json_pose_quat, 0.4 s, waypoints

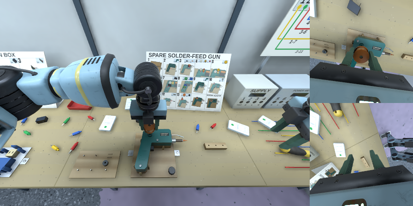R 383 -395 164, 0 0 -100, -97 25 0, 50. L 449 20 122, 0 1 -100, 0 -100 -1, 42. Base. Head 0 45. Camera 201 0 497, 71 0 -71, 0 -100 0
{"right": {"position": [0.383, -0.395, 0.164], "rotation": [0.002, -0.613, 0.790, 0.001], "gripper": 0.050}, "left": {"position": [0.449, 0.020, 0.122], "rotation": [0.004, -1.000, -0.002, 0.001], "gripper": 0.042}, "base": [0.000, 0.000, 0.000], "head": [-0.002, 0.786]}

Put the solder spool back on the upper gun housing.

{"right": {"position": [0.383, -0.396, 0.164]}, "left": {"position": [0.450, 0.020, 0.114], "gripper": 0.037}, "head": [-0.001, 0.784]}
